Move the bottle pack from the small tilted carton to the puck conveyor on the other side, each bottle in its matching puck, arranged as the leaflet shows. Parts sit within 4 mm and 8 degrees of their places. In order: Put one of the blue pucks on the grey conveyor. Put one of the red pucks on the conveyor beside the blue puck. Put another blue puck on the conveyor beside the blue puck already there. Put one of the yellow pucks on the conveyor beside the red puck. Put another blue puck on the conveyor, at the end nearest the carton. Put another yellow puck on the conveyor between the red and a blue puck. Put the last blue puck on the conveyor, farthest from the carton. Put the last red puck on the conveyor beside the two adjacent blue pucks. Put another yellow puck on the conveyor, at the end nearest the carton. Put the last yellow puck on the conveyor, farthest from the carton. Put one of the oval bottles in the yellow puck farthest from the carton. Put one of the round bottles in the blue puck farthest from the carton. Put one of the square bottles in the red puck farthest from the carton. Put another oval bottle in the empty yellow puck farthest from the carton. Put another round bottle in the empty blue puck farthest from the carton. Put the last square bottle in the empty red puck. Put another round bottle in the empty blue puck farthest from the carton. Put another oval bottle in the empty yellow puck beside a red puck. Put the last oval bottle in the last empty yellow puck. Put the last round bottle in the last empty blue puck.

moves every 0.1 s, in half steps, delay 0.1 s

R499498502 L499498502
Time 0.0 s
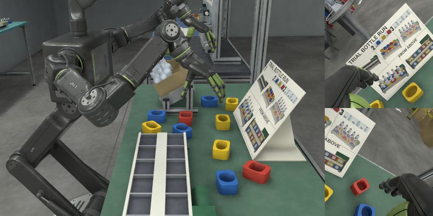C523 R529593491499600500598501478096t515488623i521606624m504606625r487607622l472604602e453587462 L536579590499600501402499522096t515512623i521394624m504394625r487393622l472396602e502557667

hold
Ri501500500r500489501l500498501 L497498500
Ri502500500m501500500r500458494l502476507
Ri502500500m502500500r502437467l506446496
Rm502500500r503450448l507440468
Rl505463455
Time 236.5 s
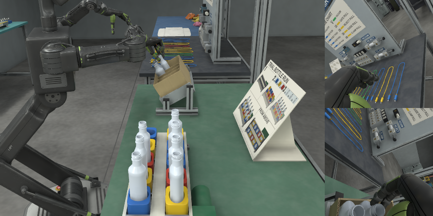C523 R496610684550587497546476585016t514531624i525562626m506561625r490540561l479540555e470577588 L441579734525595517420530448096t515512623i521394624m504394625r487393622l472396602e349579744

R447410499t503520493i497487495r500501497l500501498e480412515
R446408498t503521493m500492497l500501498e477420513
R454410484e484442500
R463420466t504521493r500501499l500501499
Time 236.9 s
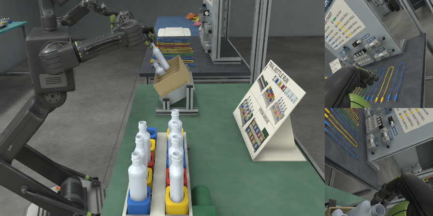C523 R486591685550586497546476585015t514531624i524562626m506561625r490541558l479541552e466560590 L441579734526595517420531448096t515512623i521394624m504394625r487393622l472396602e349578744

R484440436t504522492i497486495l500501499
R501458409t504523492i497485495m500491496r499501499
R512472395m500492496r499501499
R517480391e516496403
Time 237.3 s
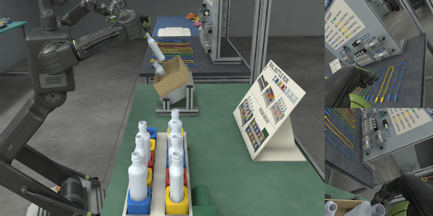C523 R481578673550586497546476585015t515531624i524562626m506561625r490542557l478542551e468553580 L441579734526595517420531448096t515512623i521394624m504394625r487393622l472396602e349578744

R520488391e511502399
R520490391499500502500e505508397
R520492391499500504500e499514395
R519494390499502507500
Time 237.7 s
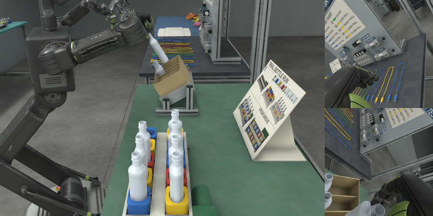C523 R485575649550586498546476585015t515531624i524562626m506561625r490542556l478542551e470554557 L441579734526595517420531448096t515512623i521394624m504394625r487393622l472396602e349578744

R517496388500502510500
R514498389500500510500
R514498389500500510500
R513498390498500512500
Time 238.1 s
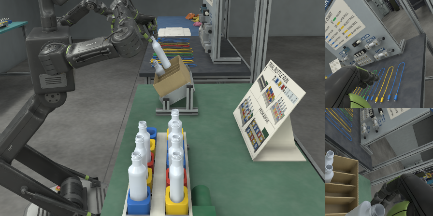C523 R488574626545589498547478585015t515531624i524562626m506561625r490542556l478542551e467559534 L441579734526595517420531448096t515512623i521394624m504394625r487393622l472396602e349578744

R510500391500500513500e452524406
R507502391500500513500e444520410
R507502388498502512500t503517495i498488496m500495498r500501499
R507504388498502512500t503518494
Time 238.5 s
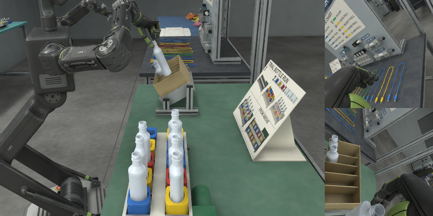C523 R490575602537593498549482585015t515531624i524562626m506561625r490542556l478542551e457565513 L441579734526595517420531448096t515512623i521394624m504394625r487393622l472396602e349579744

R505506391500500513500t502517495
R503508390500500513500t503519494i498487496m500494498
R500510390500500513500t503521493i497486495m500493497
R500510390500500513500t502517495i498488496m500495498
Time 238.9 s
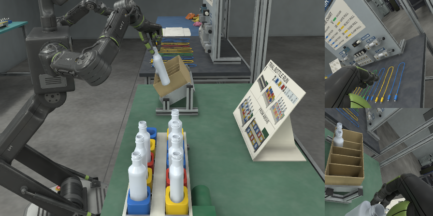C523 R491577578529596498551486585015t515531624i524562626m506561625r490543556l478542551e442571497 L441579734526595517420531448096t515512623i521394624m504394625r487393622l472396602e349578744

R500510390500500513500
R497512391499500514500
R496516392499500514500t503517495
R495516394500502513500
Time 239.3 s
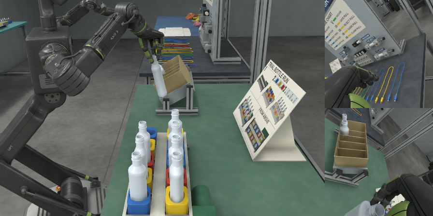C523 R490579554519598499551491585015t515531624i525562626m507561625r490543556l478542551e428575488 L440579734526595517420531448096t515512623i521394624m504394625r487393622l472396602e349578744

R493516393500502513500
R492518394498500512500
R491520393498500512500t503518494i497487496
R489520394500500510500t503519493m499494497
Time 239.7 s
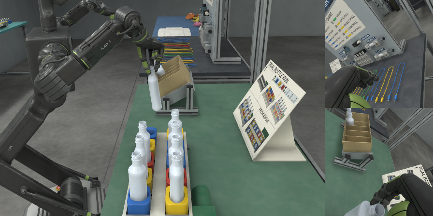C523 R488583530511599499552495585016t515531624i525562626m507561625r490543556l478542551e416577484 L440579734526595517420531448096t515512623i521394624m504394625r487393622l472396602e349578744

R488520396500500510500t503520493i497486495m499493497
R487522398498500509500t503521493
R489528404498500509500t504522493i496485495m500492497e487506497
R489534417499500507500t504523492i496484494e492508497
